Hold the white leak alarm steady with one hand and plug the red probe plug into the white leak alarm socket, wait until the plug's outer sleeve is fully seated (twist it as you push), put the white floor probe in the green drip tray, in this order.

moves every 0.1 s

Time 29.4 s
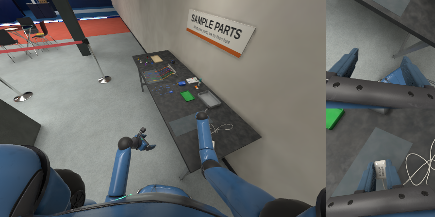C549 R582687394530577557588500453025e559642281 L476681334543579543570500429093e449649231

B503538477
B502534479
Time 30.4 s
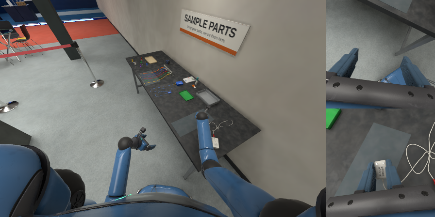C549 R581687395530577557588500453025e558642281 L476681335543579543570500429093e448649231

B508508496
B512511495
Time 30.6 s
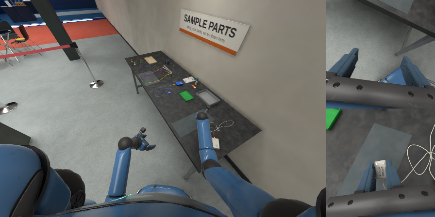C549 R581687394530577557588500453025e559642281 L476681335543579543570500429093e449649230

B515513494
B517516492
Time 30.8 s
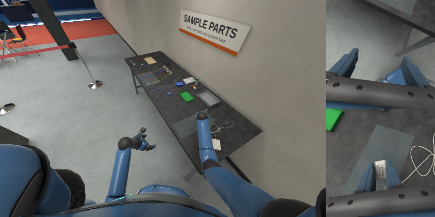C549 R582687394530577557588500453025e560642280 L476681335543579543570500429093e450649230

B519518490
B522520489
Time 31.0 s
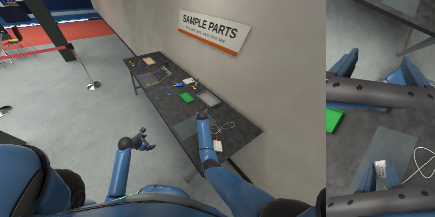C549 R582687394530577557588500453025e560642280 L476681335543579543570500429093e449649229

B525522489
B527524488
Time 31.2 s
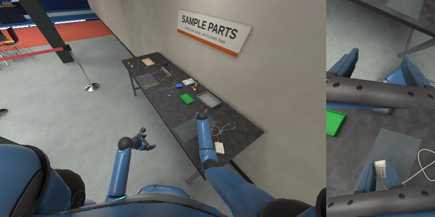C549 R581687394530577557588500453025e560642280 L476681335543579543570500429093e449649229

B529526486
B531528485
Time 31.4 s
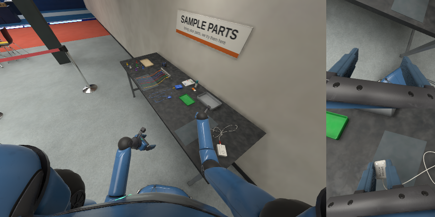C549 R582687394530577557588500453025e560642280 L476681335543579543570500429093e450649229

B534530485
B535531484
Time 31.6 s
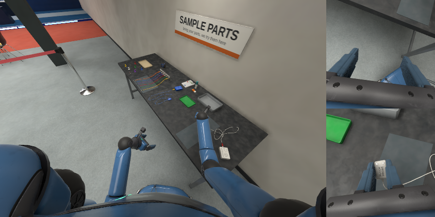C549 R582687394530577557588500453025e560642280 L476681335543579543570500429093e450649229

B536532483
B537533482
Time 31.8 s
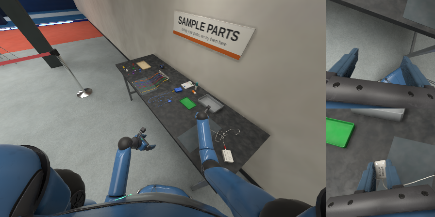C549 R582687394530577557588500453025e560642279 L476681335543579543570500429093e450649228

B539534482
B540535482
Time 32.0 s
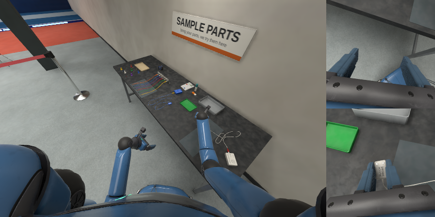C549 R582687394530577557588500453025e560642279 L476681335543579543570500429093e450649228

B540536482
B540536481
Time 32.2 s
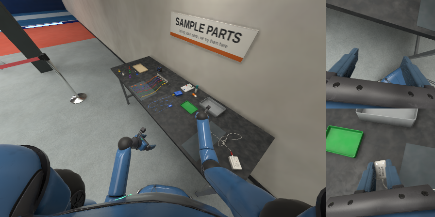C549 R582687394530577557588500453025e560642279 L476681334543579543570500429093e450649228

B540536481
B540536481
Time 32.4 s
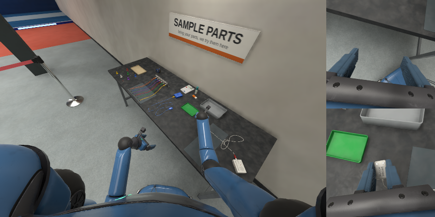C549 R582687394530577557588500453025e561642279 L476681334543579543570500429093e451649228

B540535482
B540535482
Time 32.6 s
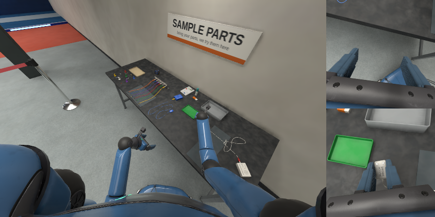C549 R582687394530577557588500453025e561642279 L476681335543579543570500429093e450649228

B538534482
B537533482
